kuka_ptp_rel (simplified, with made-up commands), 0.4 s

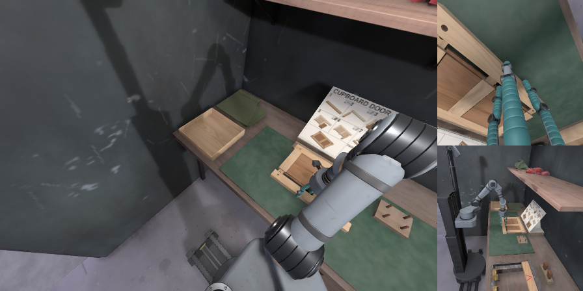R joints -56 59 33 127 -3 21 80, 456 118 861, 3 1 -100, -100 -1 -3, 64. Torso joints 764. Base. Camera -7 221 1589, 43 43 -80, 71 -71 0

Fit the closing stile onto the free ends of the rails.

PTP_REL {A1 -22.89, A2 26.78, A3 2.13, A4 -0.54, A5 26.08, A6 -14.26, A7 -22.53}
GRIP(83.7)
